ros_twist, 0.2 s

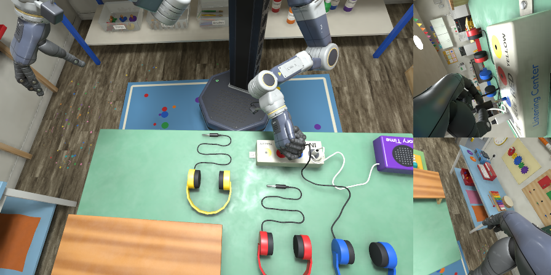R 654 -194 367, 0 0 -100, 91 -41 0, 96, tips 15 -12 123, 21 106 124, 4 106 125, -13 107 122, -28 104 102. L 472 423 96, -7 90 -43, -100 -7 1, 1, tips 18 -35 106, 18 -59 108, 6 -45 64, -10 -43 57, -22 -42 51. Base. Camera 786 325 765, -31 -27 -91, -45 89 -11

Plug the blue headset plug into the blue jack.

right_twist: {linear: {x: 0.000, y: 0.000, z: 0.000}, angular: {x: 0.00, y: 0.00, z: 0.00}}
right_gripper: {position: 0.096}
right_thumb: {thumb_x: 0.000, thumb_y: 0.000, thumb_z: 0.000}
right_index: {index_x: 0.000, index_y: 0.000, index_z: 0.000}
right_middle: {middle_x: 0.000, middle_y: 0.000, middle_z: 0.000}
right_ring: {ring_x: 0.000, ring_y: 0.000, ring_z: 0.000}
right_little: {little_x: 0.000, little_y: 0.000, little_z: 0.000}
left_twist: {linear: {x: 0.004, y: -0.002, z: -0.029}, angular: {x: 0.00, y: 0.00, z: 0.00}}
left_gripper: {position: 0.000}
left_thumb: {thumb_x: 0.000, thumb_y: 0.000, thumb_z: 0.000}
left_index: {index_x: 0.000, index_y: 0.000, index_z: 0.000}
left_middle: {middle_x: 0.000, middle_y: 0.000, middle_z: 0.000}
left_ring: {ring_x: 0.000, ring_y: 0.000, ring_z: 0.000}
left_little: {little_x: 0.000, little_y: 0.000, little_z: 0.000}
cmd_vel: {linear: {x: 0.000, y: 0.000}, angular: {z: 0.00}}
